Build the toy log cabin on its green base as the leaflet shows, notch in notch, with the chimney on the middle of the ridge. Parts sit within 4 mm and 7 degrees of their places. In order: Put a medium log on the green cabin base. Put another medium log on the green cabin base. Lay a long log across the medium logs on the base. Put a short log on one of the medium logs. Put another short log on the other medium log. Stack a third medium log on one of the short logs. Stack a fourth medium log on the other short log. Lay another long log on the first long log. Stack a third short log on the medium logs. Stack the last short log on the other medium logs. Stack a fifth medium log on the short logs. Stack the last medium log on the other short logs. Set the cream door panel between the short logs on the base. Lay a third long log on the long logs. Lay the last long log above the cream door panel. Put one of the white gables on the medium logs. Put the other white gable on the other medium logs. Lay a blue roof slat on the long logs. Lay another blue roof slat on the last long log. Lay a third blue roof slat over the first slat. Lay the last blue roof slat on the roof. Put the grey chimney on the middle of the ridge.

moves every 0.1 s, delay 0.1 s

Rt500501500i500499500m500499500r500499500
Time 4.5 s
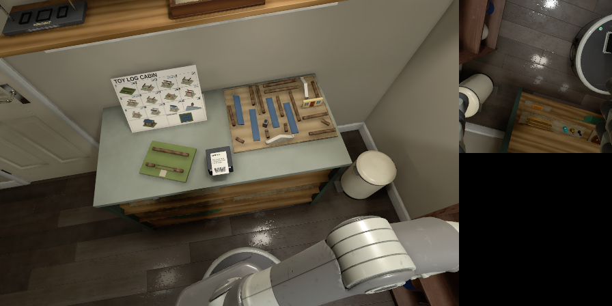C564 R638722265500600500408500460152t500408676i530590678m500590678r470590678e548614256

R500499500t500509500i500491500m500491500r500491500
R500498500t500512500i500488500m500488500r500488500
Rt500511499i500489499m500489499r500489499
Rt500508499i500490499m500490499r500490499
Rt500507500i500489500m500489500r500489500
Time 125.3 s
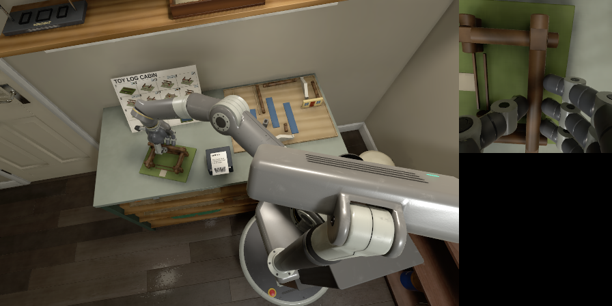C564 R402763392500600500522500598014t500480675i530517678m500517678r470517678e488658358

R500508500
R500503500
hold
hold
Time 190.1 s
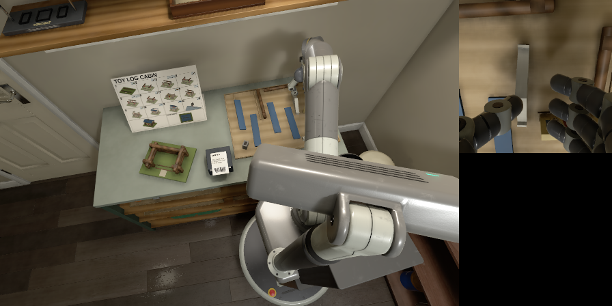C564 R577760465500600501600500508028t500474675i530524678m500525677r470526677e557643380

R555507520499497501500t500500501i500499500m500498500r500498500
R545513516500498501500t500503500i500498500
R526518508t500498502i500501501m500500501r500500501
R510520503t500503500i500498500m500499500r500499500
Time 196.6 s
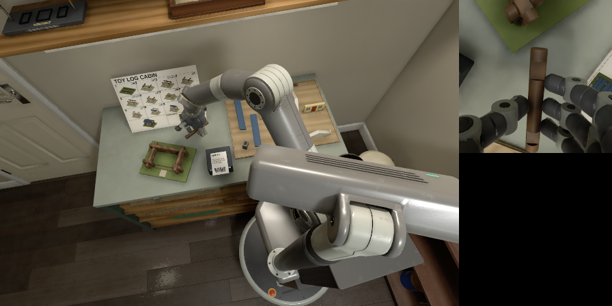C564 R437753407487598513432481571013t500481675i530518677m500517678r470517678e514627355

R438500475501479502500
R438500476501480503500
R439500476501481503500
R440500477501483502500
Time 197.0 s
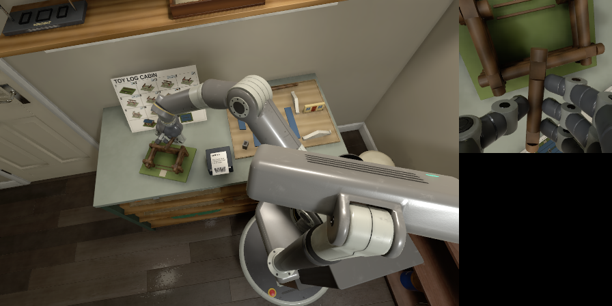C564 R409753395481598509413479544013t500481675i530518677m500517678r470517678e502637356

R446501479501486502500
R455504482500489502500
R472510489500494502500
R487514495
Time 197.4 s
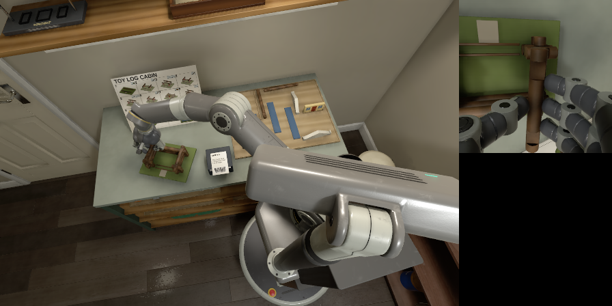C564 R385754385477597505406477523013t500481675i530518677m500517678r470517678e488650353

R496510499501499501500
hold
hold
hold
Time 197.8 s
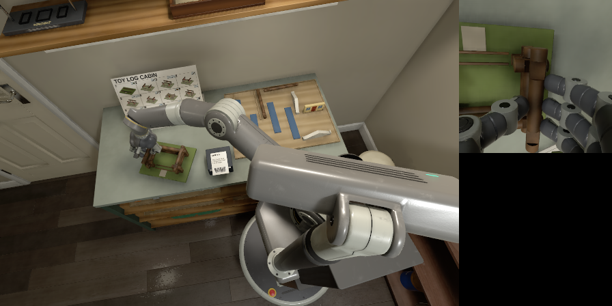C564 R382759384476597505405476521014t500481675i530518677m500517678r470517678e485655353

hold
R501507501
R501514502501500500500
R501513501
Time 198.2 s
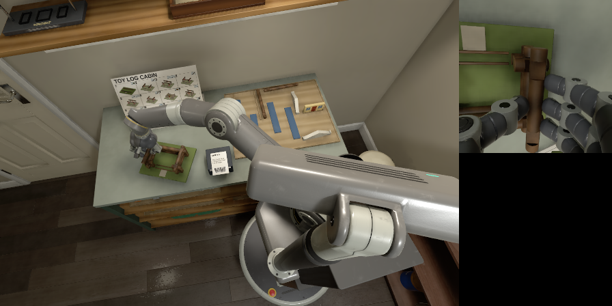C564 R382760384476597505405476521014t500481675i530518677m500517678r470517678e486655353

R501507500
R501503500
hold
hold
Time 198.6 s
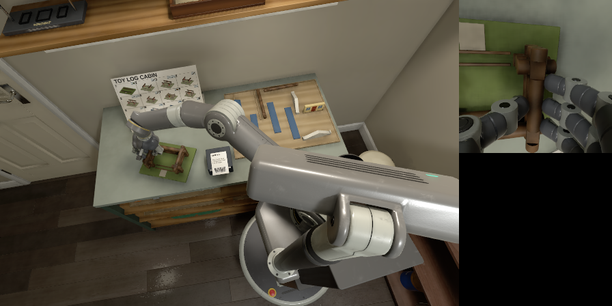C564 R382764385476597506405476521013t500481675i530518677m500517678r470517678e485657353

Rm500495499r500494498
Rt500506498i500497499m500496499r500496498
Rt500502500i500499500m500499500r500499500
Rt500499500i500501500m500501500r500501500
Rt500498500i500502500m500502500r500502500
Rt500497500i500503500m500503500r500504500
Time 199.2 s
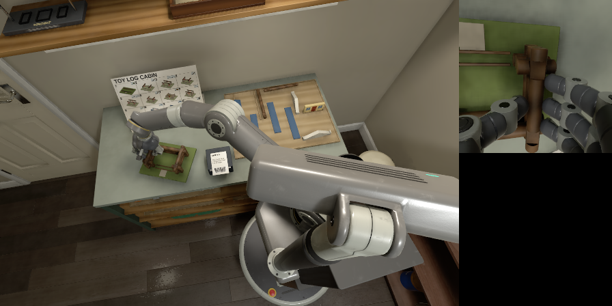C564 R382764385476597506405476521015t500480676i530519678m500518678r470518678e485656353

Rt500496500i500504500m500504500r500505500
Rt500495500i500504500m500505500r500506500
hold
Ri500502500
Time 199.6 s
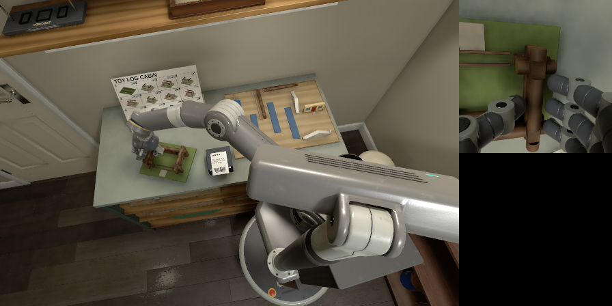C564 R382764385476597506405476521021t500477676i530522678m500521678r470522678e485657353

hold
R500499500
R500491500
R500483500
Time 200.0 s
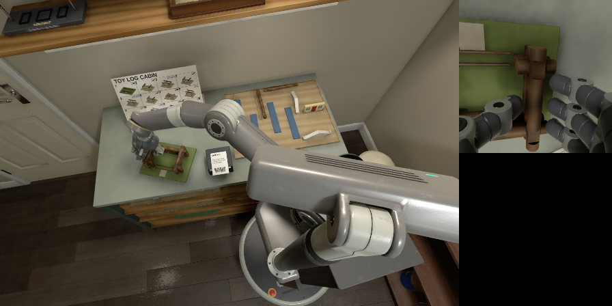C564 R382763385476597506405476521027t500474676i530524678m500524678r470525678e485657353

R501480500
R501482500
R500489500
hold
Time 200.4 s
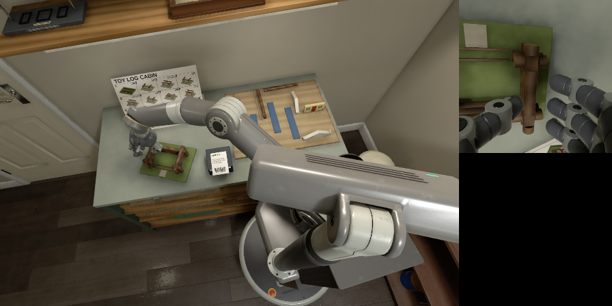C564 R382755385476597506405475521028t500474676i530524678m500524678r470525678e486652352

hold
hold
R512492503500502499500m500499500r500499500
R525485507500503499500t500503499i500499499m500498499r500498499e519478505
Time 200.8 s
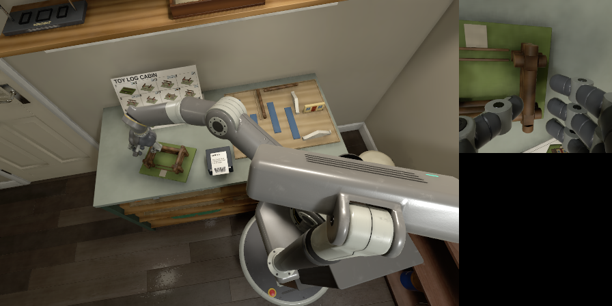C564 R383755385477597506405476521028t500474676i530524678m500524678r470525678e486652352

R542486512500505499500t500499500i500501500m500499500r500499500e530470509
R556494517499507498500t500502500i500499500m500498500r500498500e536468508
R562498518499507498500t500505499i500498500m500497499r500497499
R563499517499508498500t500507498i500496499
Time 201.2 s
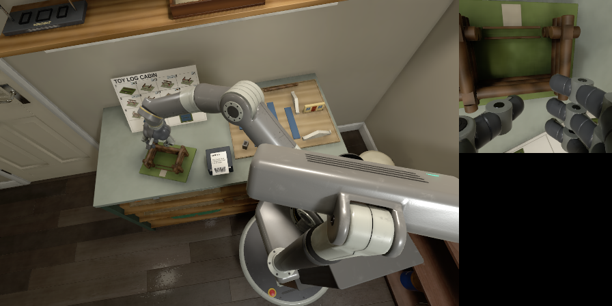C564 R403750391479597508407477529025t500475675i530524678m500523678r470523678e498640355

R563499517498509497500t500499500i500500501m500501500r500501500
R562499518498510497500t500497501i500501501
R562500519498510497500
R562500518498510496500
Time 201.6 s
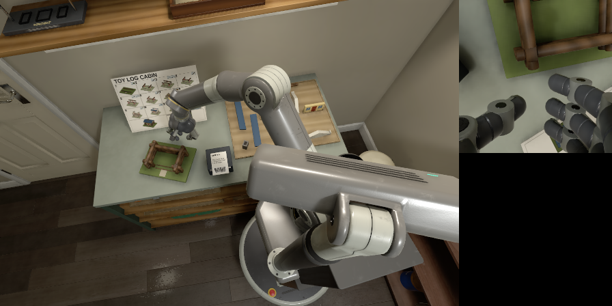C564 R431750400483598509412480543023t500476675i530523678m500522678r470523678e514628356

R562500518498511496500
R562500518498511497500
R562500518498511497500
R562500518498512497500
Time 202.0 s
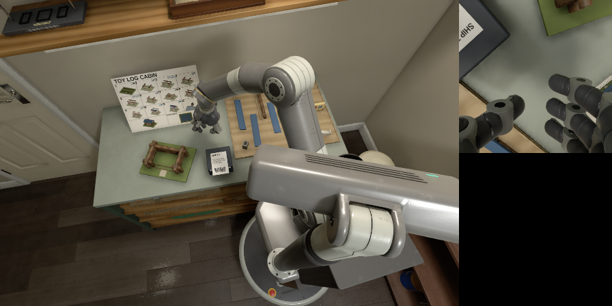C564 R459750408488599509419485557024t500475675i530523678m500523678r470523678e527621355

R561500518497512497500
R562500518497512497500
R563500518497512497500e526496502
R562500518498512497500
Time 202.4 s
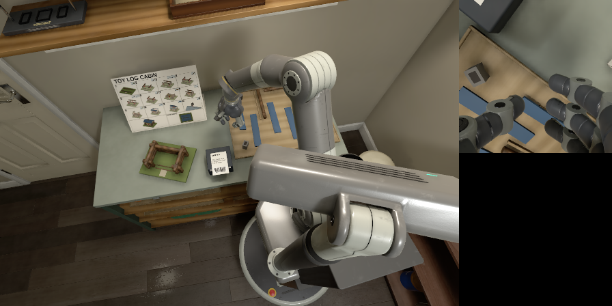C564 R487750417493600507431490572024t500475675i530523678m500523678r470523678e538617355

R562500519498512498500
R562500518497511498500
R562500518497511498500
R562500518497512498500
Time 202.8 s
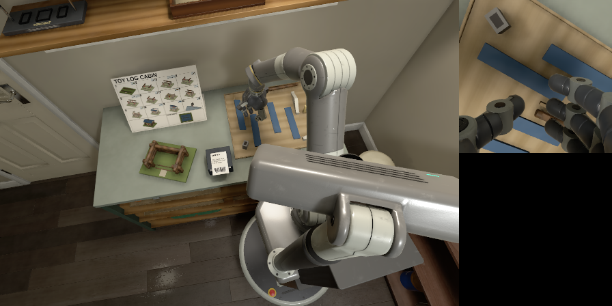C564 R515750425497600504445495583024t500475675i530523678m500523678r470523678e549616356

R562500519497511498500
R562500518497510498500
R562500518498510498500
R562500518498510499500
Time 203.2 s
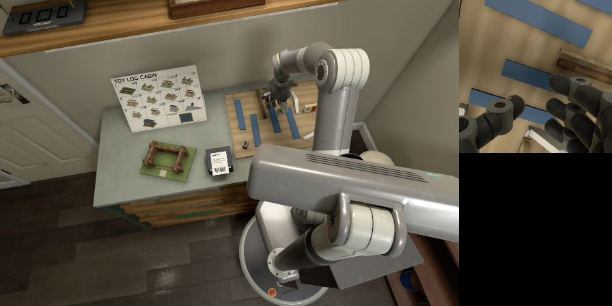C564 R543750434500600500460500592024t500475675i530523678m500523678r470523678e559618359

R562500519498510499500
R563501518498510499500
R562503518498509499500
R559506517498507499500e525520514
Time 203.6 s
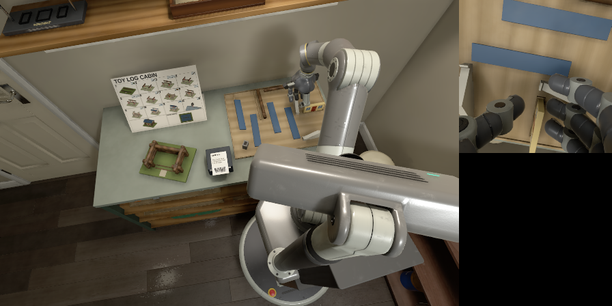C564 R567750442500600497472503596024t500475675i530523678m500523678r470523678e568623363

R551512515499506499500e523522514
R540517512499505499500
R523520507500503499500
R508520503
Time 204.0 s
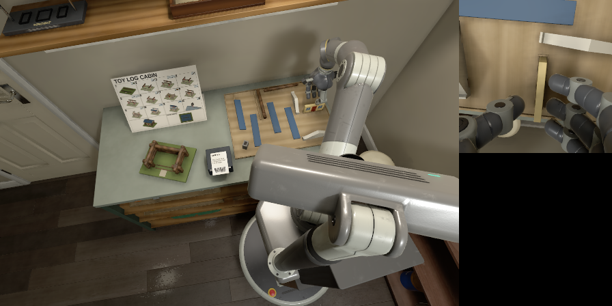C564 R591756449501600493483507598024t500475675i530523678m500523678r470523678e578633370

R501512500
hold
R500500500
R500500500
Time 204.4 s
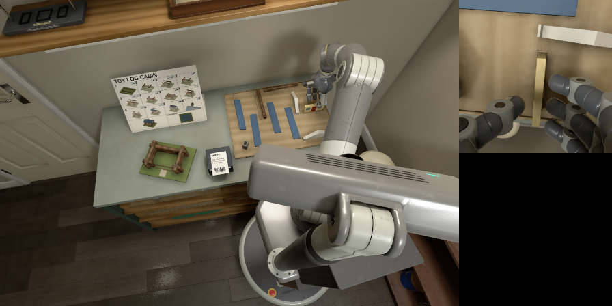C564 R592761449501600494483506598024t500475675i530523678m500523678r470523678e579637372

R500501500
R498509501500501500500
R497519501
R499523501500501500500
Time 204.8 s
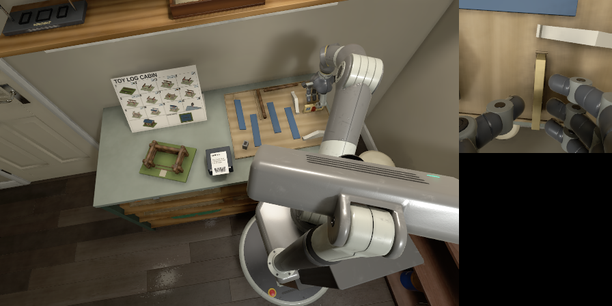C564 R592764449501600494484506598024t500475675i530523678m500523678r470523678e579637373

R500520500500501500500
R500511499
hold
R500500500
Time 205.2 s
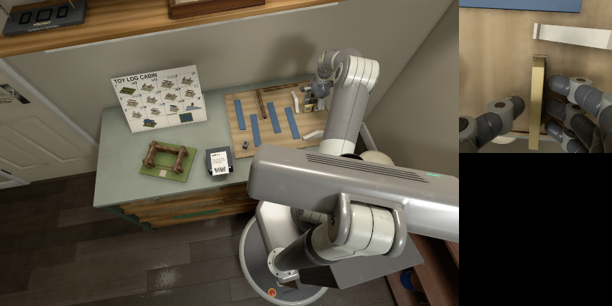C564 R592771450501600494485506599024t500475675i530523678m500523678r470523678e580642376

Rt500503500i500495499m500497500r500497500
Rt500504500i500495500m500496500r500496500
Ri500495500m500496500r500496500
Rt500504500i500495500m500496500r500496500
Rt500504500i500495500m500496500r500496500
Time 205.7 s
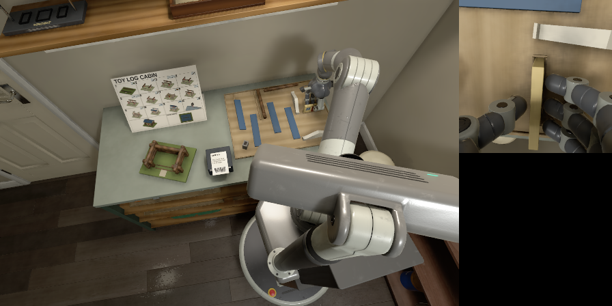C564 R592771450501600494485506599018t500478675i530519678m500520678r470520678e580642376

Rt500504500i500495500m500496500r500496500
Rt500504500i500495500m500496500r500496500
Rt500501500i500499500m500496500r500496500
Rt500499500m500495500r500495500
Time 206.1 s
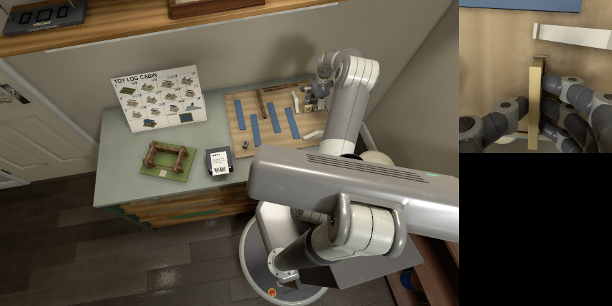C564 R592771450501600494485506599011t500481676i530515678m500516678r470516678e580642376

Rt500504499i500497499m500499500r500499500
Rt500512495i500493497m500496498r500497498
Rt500519492i500490496m500493497r500494497
Rt500519492i500489496m500491496r500492496
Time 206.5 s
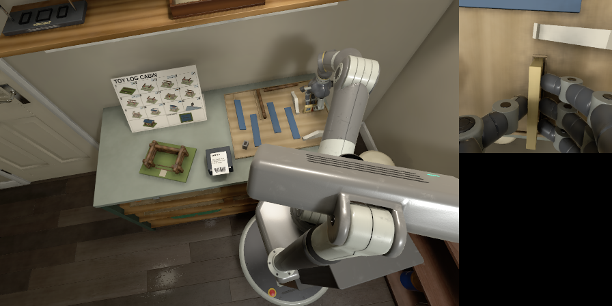C564 R592771450501600494485506599009t500482676i530514678m500514678r470514678e580642376

Rr500491497
hold
Ri500488496
hold
R500497499
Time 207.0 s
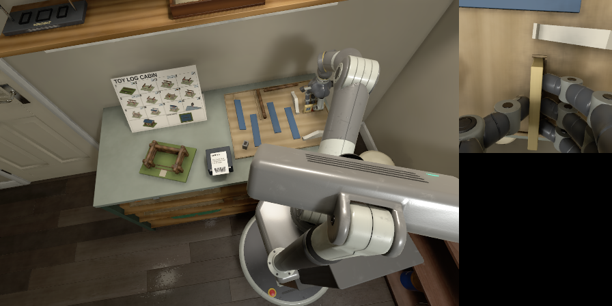C564 R592771450501600494485506599007t500484675i530514678m500514678r470514678e580642376

R499484499
R496468498
R484456494499501500500
R470454489498502500500
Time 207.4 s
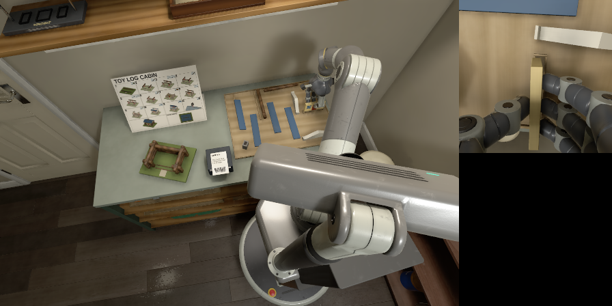C564 R591764449501600494485506599007t500484675i530513678m500514678r470514678e579637373

R456465484498502500500
R446478480498503500500
R441490478498503500500
R439496477498503500500
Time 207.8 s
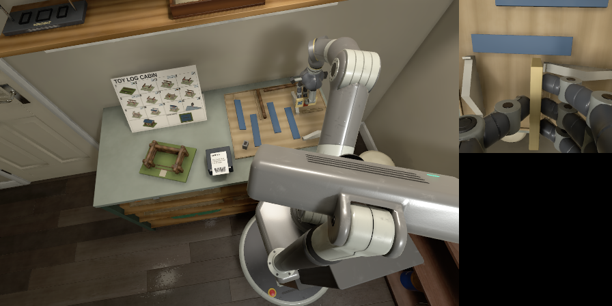C564 R573748442501600493488507599007t500484675i530513679m500514678r470514678e569625365

R439499477498503500500e478489491
R439499477498503500500
R439500477498504500500
R439500477498504500500
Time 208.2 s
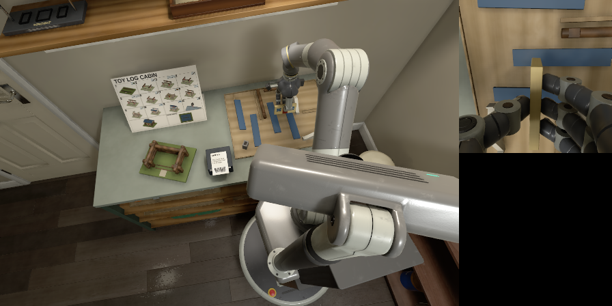C564 R546747431501600491493510599007t500484675i530513679m500514678r470514678e558619360

R440500477498504500500
R440500477498504501500
R440499478498503501500
R440500478498503500500
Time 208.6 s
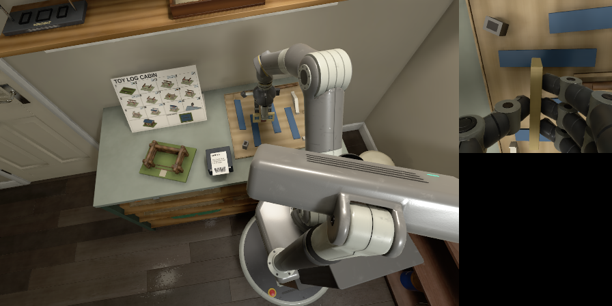C564 R519747420501599488500512599007t500484675i530513679m500514678r470514678e547617357

R440500478498504500500
R439500477498504501500
R440500477498504501500
R440500477499504501500
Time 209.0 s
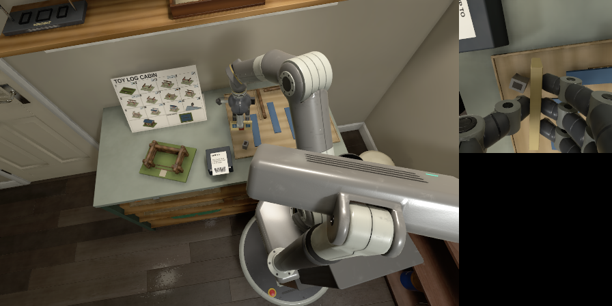C564 R492747410500599485505515599007t500484675i530513679m500514678r470514678e535618355

R440500477499504501500e476508500
R440499477498504501500e476510501
R440500478498503501500e473512500
R440500478499503501500e471513499
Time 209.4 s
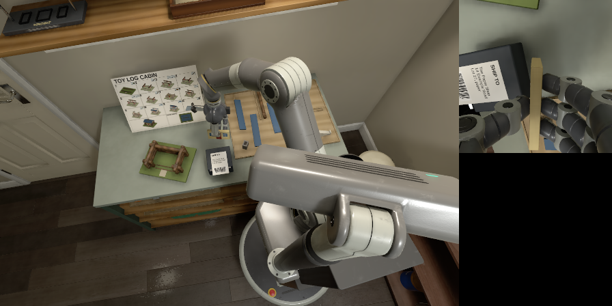C564 R468747400499599483511517598007t500484675i530513679m500514678r470514678e524622355

R440500477499504501500e470515498
R440500477499504501500e469517497
R440500477499503501500e468519497
R440500477499502501500t500516493i500489495m500490496r500490496
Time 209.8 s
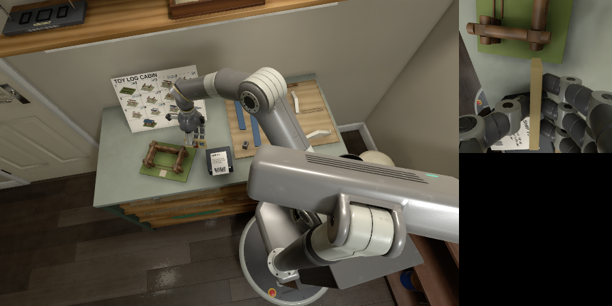C564 R438747388497598480517520597007t500484675i530513679m500514678r470514678e510629353

R441500478499502501500
R442501478499503501500
R448502480
R458504484500502501500
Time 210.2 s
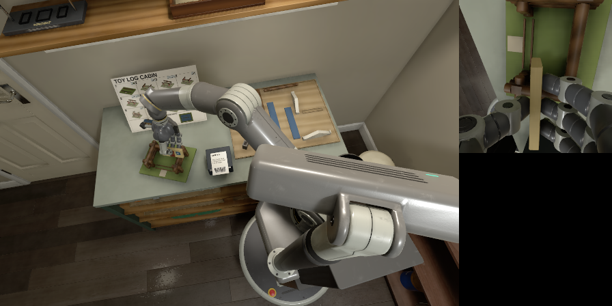C564 R411747377497598479521522595007t500484675i530513678m500514678r470514678e494640350

R474509491
R489514497
R497510499
R500503500
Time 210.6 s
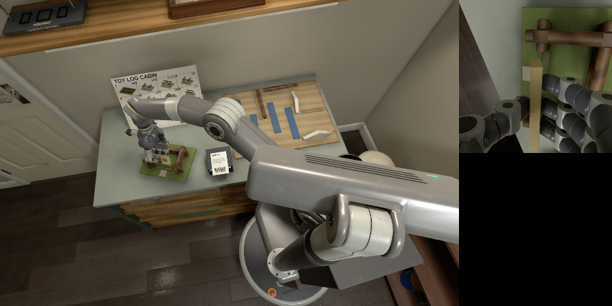C564 R398751372496598479522522595007t500484675i530513678m500514678r470514678e485649348

hold
hold
R501502500500501505500
R501505499500502509500
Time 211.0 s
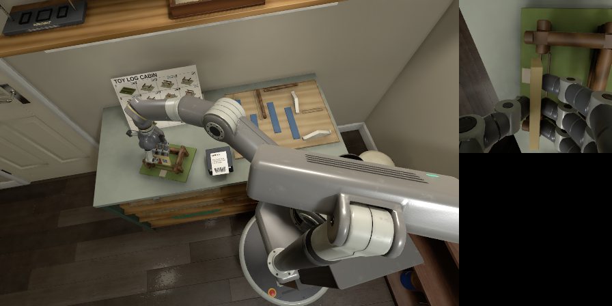C564 R398752372495598479522522595007t500484675i530513678m500514678r470514678e485649348

R502506500501502507500
R501506500
R500505499500500500500
R501502500
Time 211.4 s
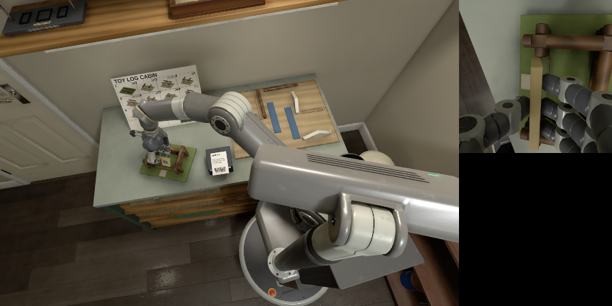C564 R398755372486597480522523595007t500484675i530513678m500514678r470514678e489645350

R503500500
R502501500499500499500
R500502500499500497500
R498503500499500495500
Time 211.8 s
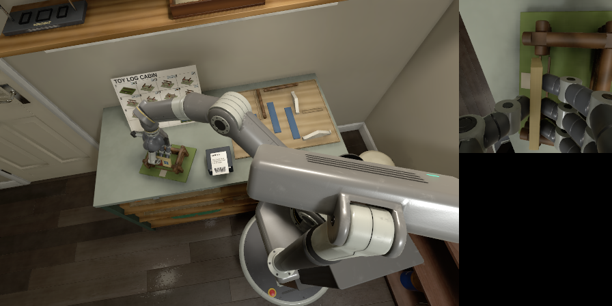C564 R399755372487597479523524594007t500484675i530513678m500514678r470514678e489646350

R497503500499500495500
R498504501499500496500
R499504501
R499503500500500499500
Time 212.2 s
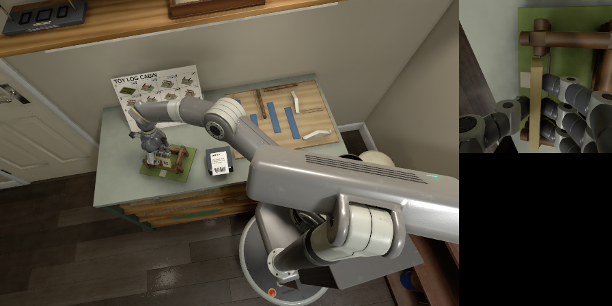C564 R398757372494597477524523594007t500484675i530513678m500514678r470514678e485651350

hold
hold
R500499501
hold
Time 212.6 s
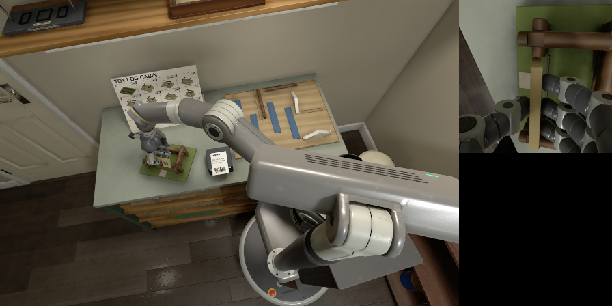C564 R398758372495597477524523594007t500484675i530513678m500514678r470514678e484652349

hold
R500501500500500502500t500515493r500489495
R501502500500500504500
R502503500501500504500
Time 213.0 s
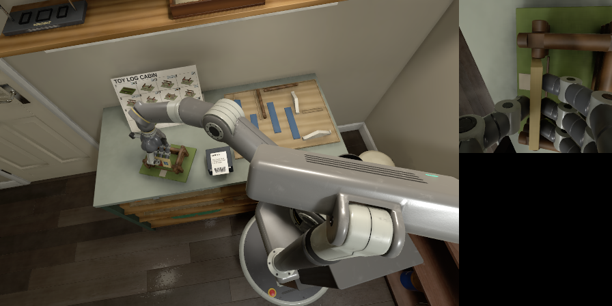C564 R398758372493597477524524594007t500484675i530513678m500514678r470514678e485652350

R502504500501500503500
R502503499
R502502500
hold
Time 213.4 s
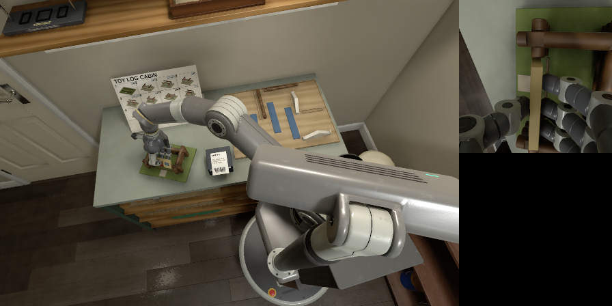C564 R398760372490597478523524594007t500484675i530513678m500514678r470514678e487650351

R500501500500500499500
R500502500499500497500
R499503500499500496500
R499504501499500497500
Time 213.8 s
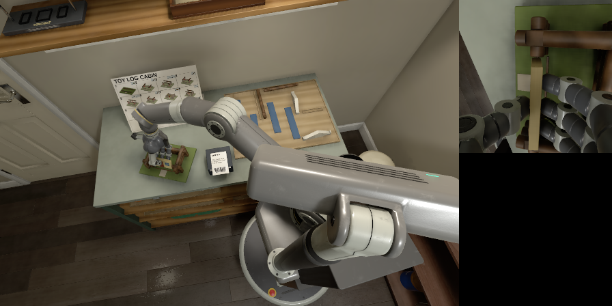C564 R398760372492597477524524594007t500484675i530513678m500514678r470514678e486651350

R499505500499500498500
R499505500
R499505500
R500503500
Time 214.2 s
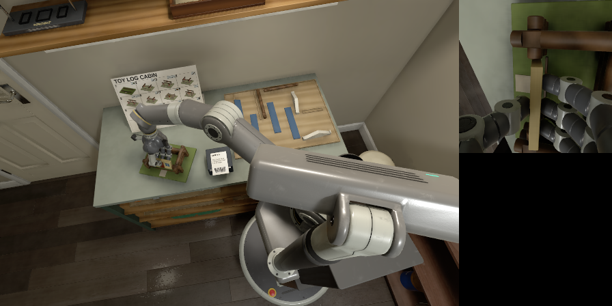C564 R398763372495597476524524594007t500484675i530513678m500514678r470514678e483655350

hold
R500499500
hold
R500500500
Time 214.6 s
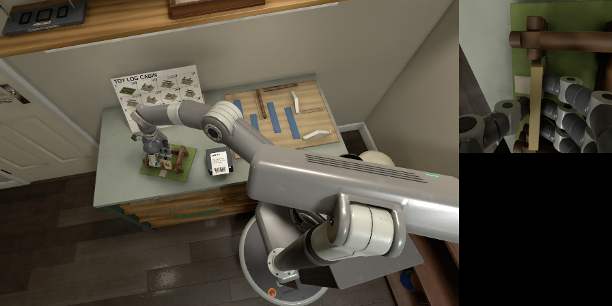C564 R398763372495597476524524594007t500484675i530513678m500514678r470514678e483656351

R500501500
R500502499500499500500
R500504499
R501505499t500515494i500488495m500489495r500490496
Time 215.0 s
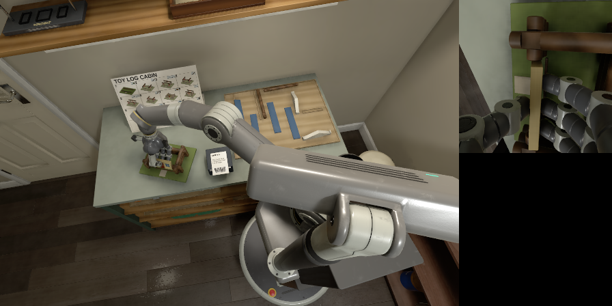C564 R398764372495597476524524594007t500484675i530513678m500514678r470514678e483656350

R501505500
R500505500
R500504500
R500504499
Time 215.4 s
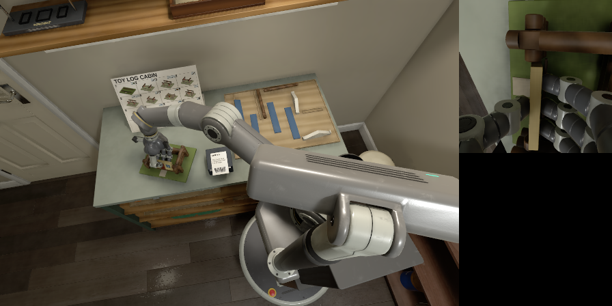C564 R398766372495597476524524594006t500484675i530513678m500514678r470514678e483657351

R500504499
R500504500
R500502501
R501501502
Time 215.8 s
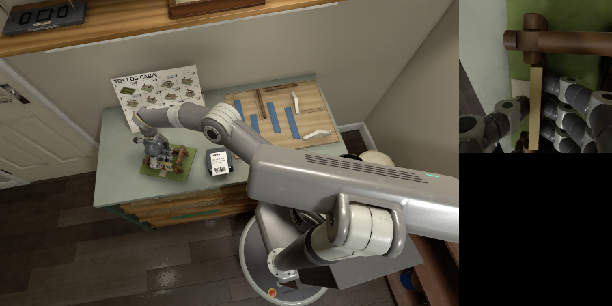C564 R398768371495597476524524594006t500484675i530513678m500513678r470514678e482658351

R502501504
R502501504501500500500
R500500500506500498500
R499499495511500497500
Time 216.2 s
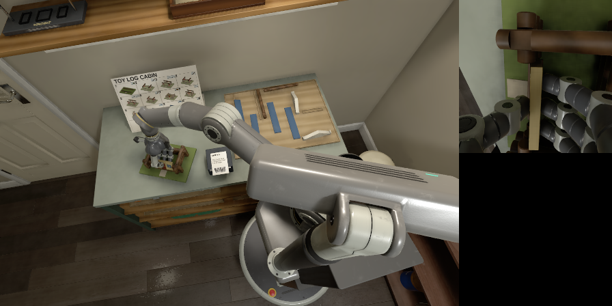C564 R398769373495597478524523594006t500484675i530513678m500513678r470514678e482658351

R498499493513500497500
R499500494512500497500
R499501495510500498500
R499501496507500498500
